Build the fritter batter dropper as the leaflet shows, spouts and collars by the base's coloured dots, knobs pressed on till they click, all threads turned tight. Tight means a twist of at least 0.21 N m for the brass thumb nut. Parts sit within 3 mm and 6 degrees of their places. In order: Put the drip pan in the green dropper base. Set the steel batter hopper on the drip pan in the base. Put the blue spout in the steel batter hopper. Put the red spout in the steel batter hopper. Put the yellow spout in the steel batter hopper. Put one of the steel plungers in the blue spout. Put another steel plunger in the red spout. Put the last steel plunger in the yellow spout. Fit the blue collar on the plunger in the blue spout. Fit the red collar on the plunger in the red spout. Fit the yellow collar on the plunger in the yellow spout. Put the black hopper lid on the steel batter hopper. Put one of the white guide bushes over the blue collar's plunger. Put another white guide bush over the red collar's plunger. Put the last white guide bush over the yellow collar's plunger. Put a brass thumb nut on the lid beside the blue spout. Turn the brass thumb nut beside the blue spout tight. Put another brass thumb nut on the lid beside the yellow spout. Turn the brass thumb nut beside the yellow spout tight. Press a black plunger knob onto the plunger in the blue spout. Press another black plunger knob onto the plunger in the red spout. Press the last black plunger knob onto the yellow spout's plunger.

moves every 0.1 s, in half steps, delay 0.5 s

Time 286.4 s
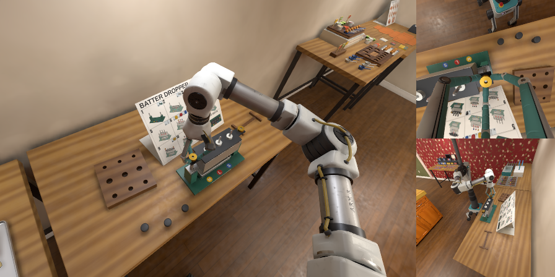C551 R508646340500600500400500506025t500481699i517510699m484510699e594590319

R501496496500362500500t500496500i503501500m497502500
R501498496500362500500
R501498498502362499500t500499501m499500500e504494499
R499498498502362499500
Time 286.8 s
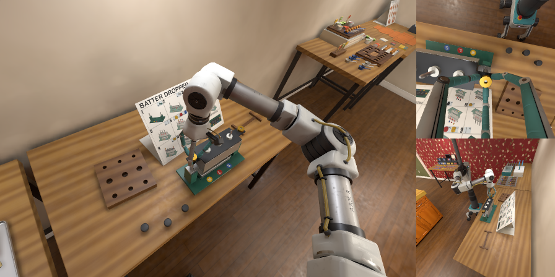C551 R508646340500600500410500456031t500479699i519511699m481511699e594590319

R499496496502362499500
R499496496500362500500
R501496496500362500500
R499496496502362499500
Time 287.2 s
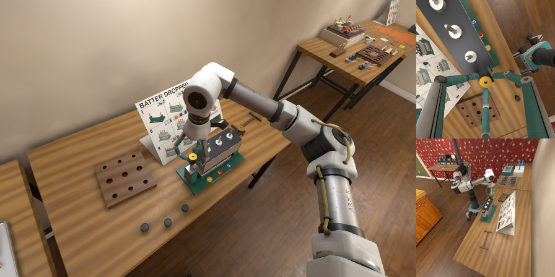C551 R508646339500600500476499403039t500474699i523513699m478513699e594591319

R499498496502362499500
R499498496502362499500e504498499
R501498498500362500500
R501496498500362500500
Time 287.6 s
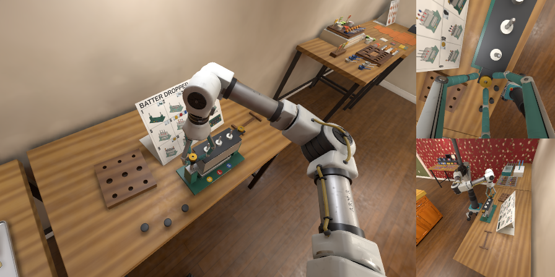C551 R508646340500600500559500419039t500474700i523513699m477513699e594590319

R501496498500362500500
R499498496500362500500
R499498496500362500500
R499498496502362499500e504494499
